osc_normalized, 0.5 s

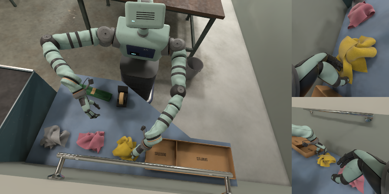R 592 -175 171, 2 59 -81, 98 16 14, 30, tips 13 18 104, 18 60 105, 3 61 105. L 761 71 20, 4 6 -100, -74 67 0, 27, tips 13 -20 104, 18 -60 105, 3 -60 105. Base. Camera 810 32 875, -44 5 -90, -11 99 11

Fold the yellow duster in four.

[0.000, 0.000, 0.000, 0.000, 0.000, 0.000, 0.27, 0.000, 0.000, 0.000, 0.000, 0.000, 0.000, 0.000, 0.000, 0.000, -0.001, 0.000, -0.033, 0.000, 0.000, 0.000, 0.31, 0.000, 0.000, 0.000, 0.000, 0.000, 0.000, 0.000, 0.000, 0.000, 0.000, 0.000, 0.000]
